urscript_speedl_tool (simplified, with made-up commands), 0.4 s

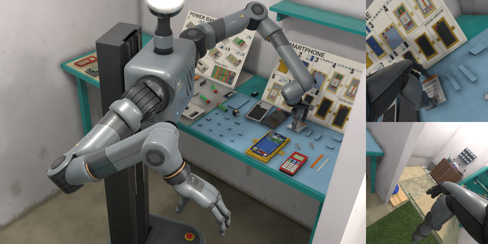R 60 773 710, 0 100 0, 95 0 -32, 96, tips 17 -13 122, 29 106 123, 6 107 125, -18 107 121. L 511 995 1457, 0 100 1, -60 1 -80, 39, tips 17 -9 124, 27 -84 125, 6 -44 75, -13 -41 66. Base. Camera 1026, 1 57 82, 100 -2 0

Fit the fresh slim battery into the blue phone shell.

right: speedl(in_tool([0.000, 0.000, 0.000, 0.00, 0.00, 0.00]), a=5)
right: rq_move(0)
right: set_thumb([0.000, 0.000, 0.000])
right: set_index([0.000, 0.000, 0.000])
right: set_middle([0.000, 0.000, 0.000])
right: set_ring([0.000, 0.000, 0.000])
left: speedl(in_tool([0.002, -0.001, 0.018, 0.00, 0.00, 0.00]), a=5)
left: rq_move(152)
left: set_thumb([0.000, 0.000, 0.000])
left: set_index([0.000, 0.000, 0.000])
left: set_middle([0.000, 0.000, 0.000])
left: set_ring([0.000, 0.000, 0.000])
set_base([0.000, 0.000, 0.000])
